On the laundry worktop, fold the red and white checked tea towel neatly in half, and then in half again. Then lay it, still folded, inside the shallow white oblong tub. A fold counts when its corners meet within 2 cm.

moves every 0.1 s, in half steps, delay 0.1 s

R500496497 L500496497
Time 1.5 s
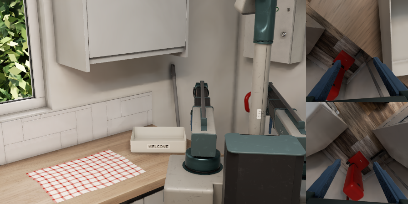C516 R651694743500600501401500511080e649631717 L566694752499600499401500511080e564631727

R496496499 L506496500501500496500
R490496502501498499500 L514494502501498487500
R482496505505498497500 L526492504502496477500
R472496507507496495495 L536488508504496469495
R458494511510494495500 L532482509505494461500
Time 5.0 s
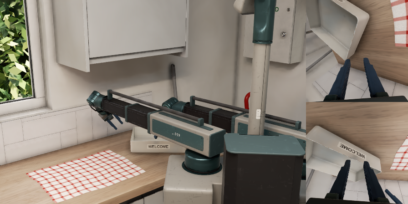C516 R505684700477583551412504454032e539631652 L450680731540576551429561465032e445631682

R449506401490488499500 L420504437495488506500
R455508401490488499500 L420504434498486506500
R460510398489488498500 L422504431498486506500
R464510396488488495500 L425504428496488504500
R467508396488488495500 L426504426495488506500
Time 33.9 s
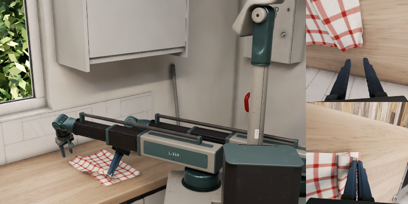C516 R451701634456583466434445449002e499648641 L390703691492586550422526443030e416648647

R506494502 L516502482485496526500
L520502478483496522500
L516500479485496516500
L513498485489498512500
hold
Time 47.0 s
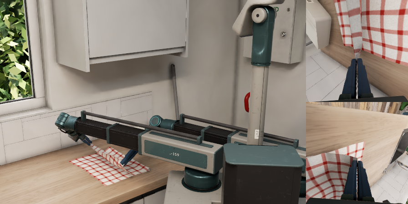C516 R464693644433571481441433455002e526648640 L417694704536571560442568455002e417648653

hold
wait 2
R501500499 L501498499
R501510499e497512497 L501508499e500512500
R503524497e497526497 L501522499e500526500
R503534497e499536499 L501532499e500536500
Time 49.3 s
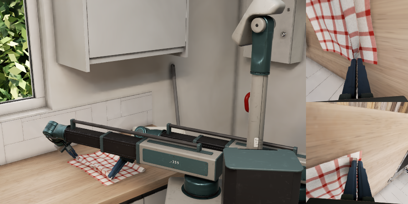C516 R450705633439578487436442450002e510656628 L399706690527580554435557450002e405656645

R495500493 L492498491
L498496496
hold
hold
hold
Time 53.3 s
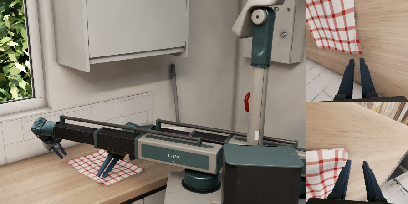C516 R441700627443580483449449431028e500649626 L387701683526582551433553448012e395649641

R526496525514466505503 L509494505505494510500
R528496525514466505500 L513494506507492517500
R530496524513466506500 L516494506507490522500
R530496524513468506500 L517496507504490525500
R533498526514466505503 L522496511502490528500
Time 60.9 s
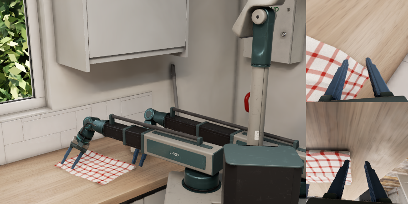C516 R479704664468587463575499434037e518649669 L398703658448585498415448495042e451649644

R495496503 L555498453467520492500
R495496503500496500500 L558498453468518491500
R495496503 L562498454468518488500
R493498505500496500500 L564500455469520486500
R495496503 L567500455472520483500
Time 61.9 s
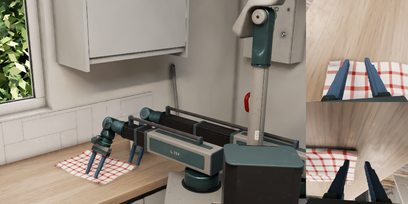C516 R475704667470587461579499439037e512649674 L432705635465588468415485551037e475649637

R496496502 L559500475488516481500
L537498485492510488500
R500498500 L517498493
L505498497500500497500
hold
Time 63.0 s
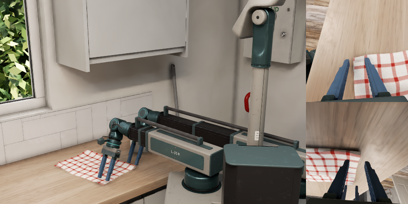C516 R474705668471587460580499440037e510650675 L443706631473589464420500560037e479650635

hold
R501502501504500498500 L503500500503500497500
R499506504510500495500 L503504503507500495500
R497512503514500491500 L501510501512500492500
R499516501516500488500 L503512500515500489500
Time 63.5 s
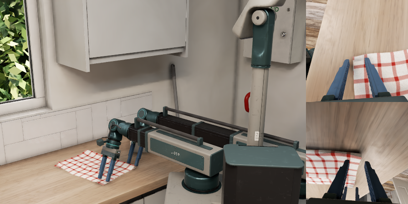C516 R473706668473589464580500440037e510650674 L443707631475591467420500560037e478650635

R500516500518500486500 L501512499516500488500
R501514499518500486500 L503512500516500488500
R503508500515500489500 L503508500514500491500
R501504499509500492500 L501502499508500494500
L501500499
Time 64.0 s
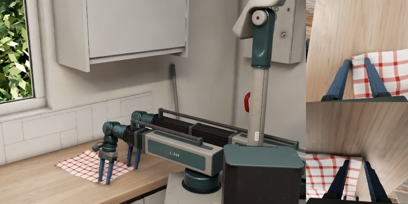C516 R473710669483596477580500440037e504650667 L444711631484596479420500560037e474650629

hold
hold
hold
R501500501503500500500
R501502501505500497500
hold
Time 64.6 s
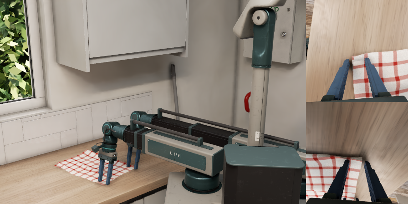C516 R473711668484597479580500440037e503650666 L443711631484597480420499560037e473650628

hold
hold
R497500503500500497463 L497500503500500500463
R493500507 L492500506
R488500511 L489500509
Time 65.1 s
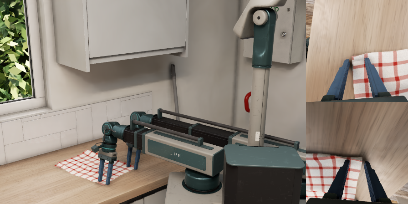C516 R473711668485597481580501440036e502650665 L443711631485597480420499560037e473650628

R487500512 L488500511499500499500
R488500511 L492500509
R495500506 L496500504
L499500501
hold
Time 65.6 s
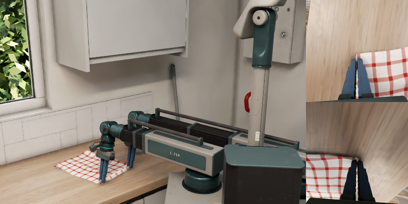C516 R470711670485597481580501440004e500650667 L441711633485597480420500560003e470650630

R500500500
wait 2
R500496500 L499496501
R500482500e497482503 L499482501e500482500
R500464500499500499500e497466503 L499464501e500466500
R503446500e500456506 L501448499e501456501
R504442498e502452504 L503442497e503452503
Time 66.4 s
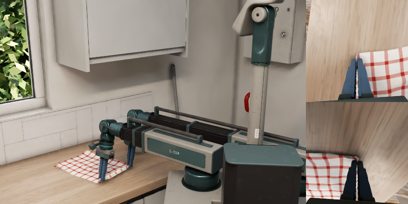C516 R470708671486597480580500440003e499647667 L441708633485597480420501560003e470647630

R504446498e500454500 L504446498e501454501
R503458497e499460499 L501458499e499460499
R501476499e499478499 L501476499e499478499
hold
hold
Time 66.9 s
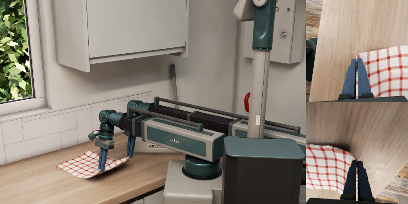C516 R470697671486597480580500440003e499636667 L441697633485597480420500560003e470636630

hold
hold
R507496495505500507500 L507496495497500495500
R512496489509500514500 L512494489491500489500
R520492483517500520500 L519492485485500481500
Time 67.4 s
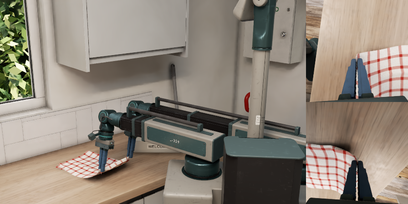C516 R471697670481597483580505440003e503636664 L442697633489597477420505560003e469636631

R528488477521500527500 L528488477482500476500
R548484465523500528500 L545484465479500473500
R562480451521500527500 L561480453479500476500
R570476445518500524500 L569476446478502489500
R572476443517498523500 L569474446476506503500
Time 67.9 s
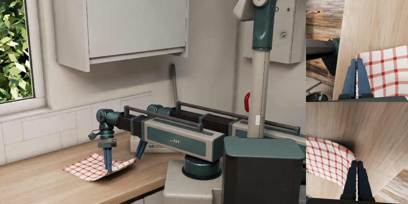C516 R484694660459591501575534443003e529636644 L454694623507592460424530557003e470636632

R569476446515498522500 L566474449475510516500
R560474454514500520500 L554474457479510524500
R541472466514500520500 L534472471480510525500
R517472483512500519500 L509470492482508524500
R478478513509498514500 L472476523485506516500
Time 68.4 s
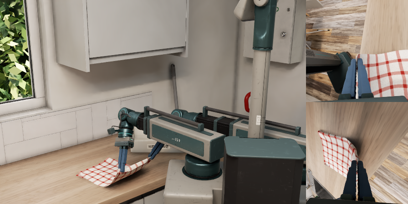C516 R496688650444582511568552449003e549636628 L465688615488582445423528558003e489636630

R446484540505498510500 L439484547492504509500
R427492555 L420492560
R425494557 L419494561499500501500
R425496557501500501500 L420496560499500499500
R427496555 L424496558497500495500
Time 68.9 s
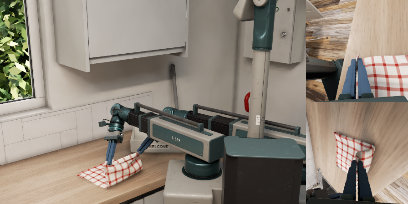C516 R481686662440579512565558451003e540636636 L448686628483578440423527557003e478636645

R432496552 L431496554
R440496546 L439496547
R458494532 L458498532
R476494518 L476498518
R491494508 L489496506
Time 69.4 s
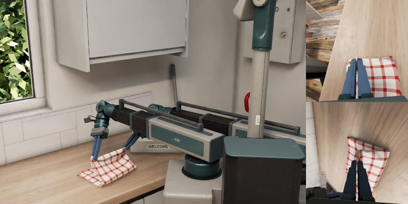C516 R465686674439579513565558451003e523636649 L432686640485578439423530557003e460636659

hold
hold
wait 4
L501496499501500499500
hold
hold
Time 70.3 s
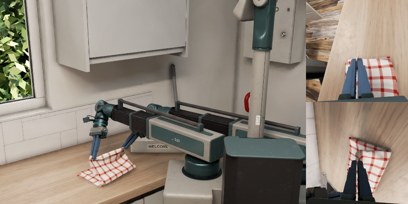C516 R464686674439578513565558451003e522636650 L431686641485578439424529557003e459636660

hold
R501502499 L501502496
R501514499e500518500 L501514496e500518500
R501532499e497534500 L501532499e500534500
R501544499e497544500 L501544499e499544499
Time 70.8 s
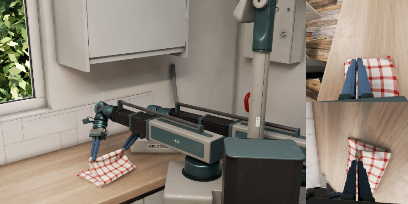C516 R464688674439579513565558451003e522638650 L431688640485578440424529557003e459638660

R501550499e497548500 L501548499e500548497
R503544497e500546500 L503542497e500546500
R503530497e503536500 L501530499e501536501
hold
hold
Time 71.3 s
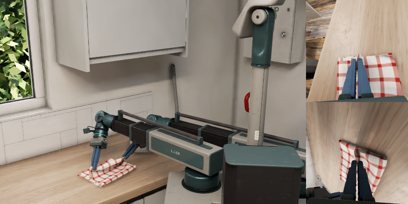C516 R464699674439578513565558451003e522649650 L431699640485578440424530557003e459649660

hold
hold
R500496500
R493498505499500499500 L496498502501500499500
R485502511496498499500 L488502508502498494500
R470510524491498492500 L473512519509496490500
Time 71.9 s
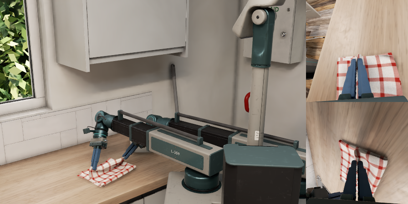C516 R463699675440579512565558451003e521650651 L430699641485579440424530557003e458650660

R459516534485498487500 L463520529516492485500
R457518534485500484500 L463522529520490480500
R462516528486500482500 L469520523521490479500
R470514522489500482500 L474518517523492480500
R477512517491500484500 L480514514522492487500
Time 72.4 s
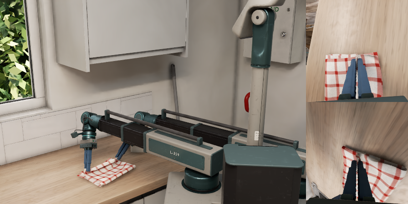C516 R453704682449586502572544446003e505650664 L422705647501587451424533556003e441650661

R485508511494500489500 L486510509517494493500
R492502506495500493500 L492504506511496497500
hold
R500498500
hold
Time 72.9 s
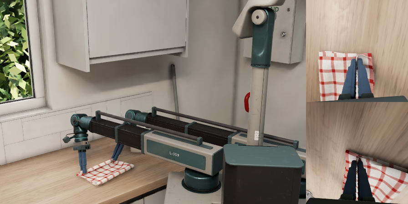C516 R449707685457590497575534444003e496650671 L418708650509592463424531557003e433650658

R501496499
hold
R500496500 L499496501
L495496503
R499496501 L493496505
R499496501500500500519 L493496505500500500510
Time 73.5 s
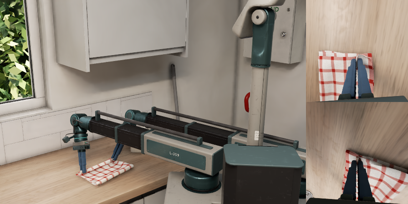C516 R449707685457590497575534444003e496650671 L417708650509592463424531557003e432650658

hold
hold
hold
hold
hold
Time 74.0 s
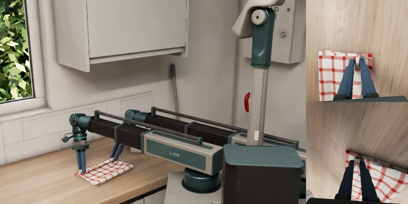C516 R449707686457590497575534444021e496650671 L416708651509592463424531557013e431650659

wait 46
R501492499 L501492499
R501480499e497484500 L501480499e497484500
R501470499e497474500 L501468499e497474500
R503468497e497472500 L501466499e497472500
R503478497e497482500 L501478499e497482500
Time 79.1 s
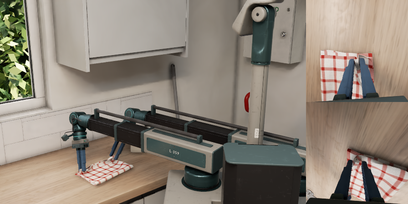C516 R449704686457590497575534444022e495647671 L416705651509592463424531557013e431647659

hold
hold
hold
hold
L503492497493502505500
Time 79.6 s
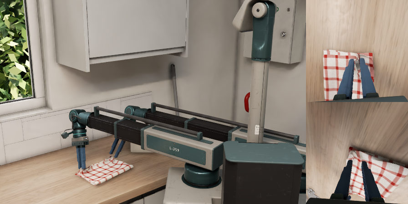C516 R449702686457590497575534444022e496645671 L416703651509592463424531557013e431645659

R500496500504502501500 L504486496488506511500
R496494507510504501500 L509482492485508516500
R491494513516504501500 L516482482487506518500
R484498521518506498500 L525496472501502514500
R480500522518508492500 L529512467519498506500
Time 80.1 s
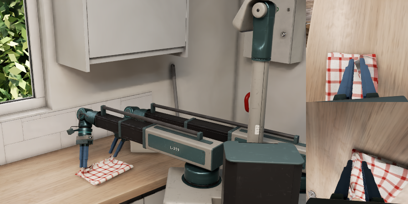C516 R447702688457590505574539445022e495645669 L418701649498589454423528558013e439645662

R484502518515508489500 L522520472531494498500
R494500510508506488500 L512520484535492494500
R499502504505504488500 L507516493538494491500
R499502501504504490500 L505512497538496491500
R499502499504504490500 L503506497536496492500
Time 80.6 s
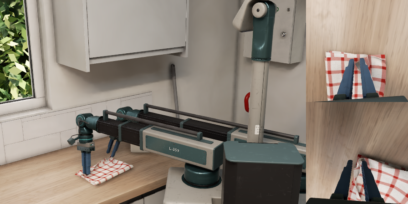C516 R444703692467593516574536444022e485645667 L422707644503599484421512560013e442645640

R501502499502502491500 L501500499536496492500
R503502500501502490500 L501496499538498494500
R503502500500502492500 L501490499538500494500
R501500499498502493500 L501486499531500495500
R501500499500500494500 L501486499522500496500
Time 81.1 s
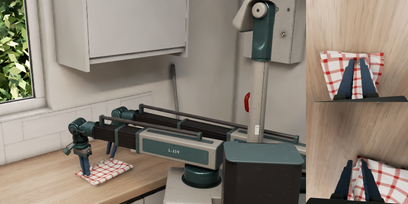C516 R444705692475595517576530443022e481645667 L422707644509598516420497560013e440645623

R501498499500500497500 L503490500513500498500
hold
hold
L501496499
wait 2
R501504499e496508502 L501504499e499508501
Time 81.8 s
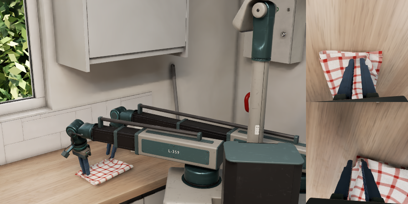C516 R444705692476596517576529443022e480645667 L422706644510597522420495560013e440645620

R501516499e496520502 L501516499e499520501
R501520499e496524502 L501520499e499524501
R501512499e496516502 L501512499e499516501
hold
hold
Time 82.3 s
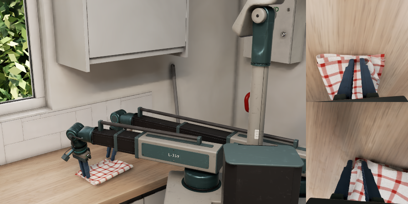C516 R444709692476596517576529443022e480649667 L422710644510597521420495560013e440649620

L501494499
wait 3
R501488499506500508500 L503500500491500508500
R501480499512500516492 L503504500482500514509
R503478500514500518500 L503502500487500512500
R499482501511500515500 L501500501493500505519
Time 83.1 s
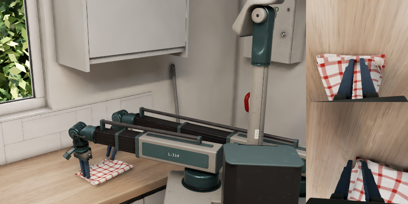C516 R444707692471593521575536444022e483648664 L422710644505599515420495560013e442648623

R495490503506500508500 L499498501500500500500
R493496505 L496498504501500499528
R493504505498500496500 L496498504503500497500
R496510504492500491500 L495498506504500498512
R499516501489500485500 L492498509
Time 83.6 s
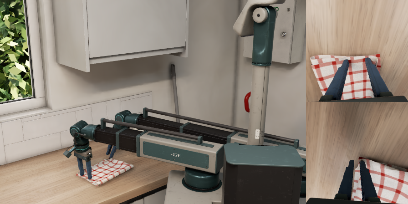C516 R443705692466591525572542446014e485648662 L421710645505599513420496560041e441648625

R501516501486500482500 L493498507504500501511
R500514500486500482500 L489498509
R501510501488500487500 L493498507504500501511
R500504500494500492500 L489496509506500502500
R501500501499500499500 L492496509506500502505
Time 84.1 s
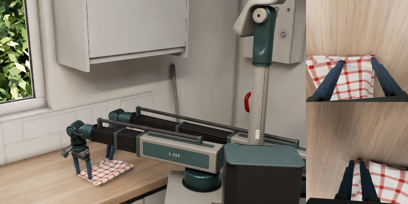C516 R442709693479597515577526442014e477648669 L419710647507599514420498560071e437648627

R501492499505500507500 L489496509
R503486500511500515500 L489496509507500504500
R501478499517500520500 L489496509507500504497
R500474500518500524500 L492496506507500504490
R501472499517500523500 L496490504515500498490
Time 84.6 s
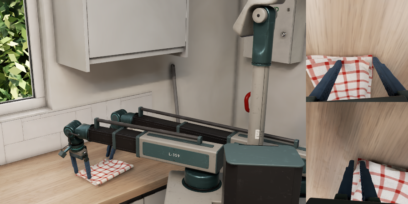C516 R442707693471594521575535444014e481648665 L417710648509598515420498560076e434648627

R501476501514500518500 L497484503525500490490
R501484499 L499476501527500484500
R501490499503500503500 L501470499527502481509
L501470499526502483500
L501472499522502485500
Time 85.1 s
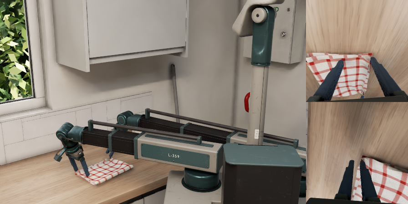C516 R442703693460587529569550448014e489648660 L416706649521592535420495560066e427648617

L501480499514500491500
L501490499505500497500
hold
hold
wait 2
R500488508505500507500 L508492512504496498500
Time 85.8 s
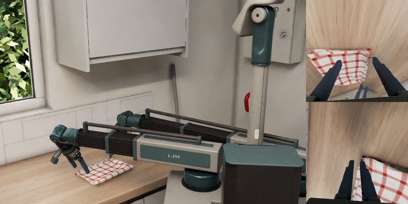C516 R442703693460587529570549448014e488648660 L416703649526587541420495560075e425648614

R505480518509502514504 L517490529505492497496
R533476524511506515500 L530486553507480495500
R564478522511508512508 L538484574508470494493
R590482516506508508500 L541482580508464494500
R602488505503508505504 L538486577507462495496
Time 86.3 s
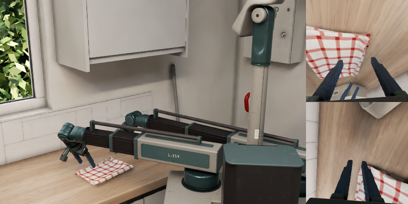C516 R453699698454580538562560449022e503648659 L423701664520583551410495542068e434648621

R606494501501508501500 L535488569505462497500
R606496495500508500503 L533490562504462498496
R609498492499510499500 L534492552503462500500
R610500488499510499504 L535494545501462499496
R608500484499510499500 L535494536501462499500
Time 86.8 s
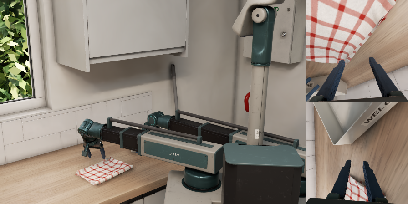C516 R479699698456580541557560444033e523648656 L431700679504582557401496513056e449648629

R606500480499510499504 L533496529501460499497
R608502478497510497500 L534496522501460499500
R605502475497508497503 L536498516499462499496
R603502474497508497500 L537498509499462499500
R602502470497510497500 L537498504500462497500
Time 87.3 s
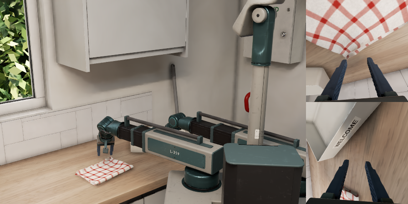C516 R506700693460581543554558439040e546648648 L440700686485582555403497477049e467648635

R599500467499510499500 L538500496500462497500
R599500465499508499500 L541500491497462497500
R596502462497508497500 L543500485497462497500
R594502461497510497500 L543500479498462496500
R591502458497510497500 L544502475500460497500
